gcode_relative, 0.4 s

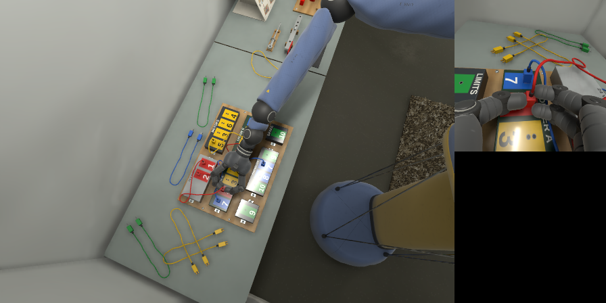R 834 -34 910, 43 69 -58, 88 -46 11, 6, tips 0 -16 159, 15 13 161, -15 13 161. Base. Camera 749 168 2005, 6 -32 -95, -100 -5 -5

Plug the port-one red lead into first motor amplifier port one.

G91 G1 X0.8 Y-0.3 Z1.2 A-0.1 B0.1 C0.0 S0.0
M100 (thumb) 0.0 -18.3 9.6
M100 (index) 0.0 16.9 6.9
M100 (middle) 0.0 16.8 6.9
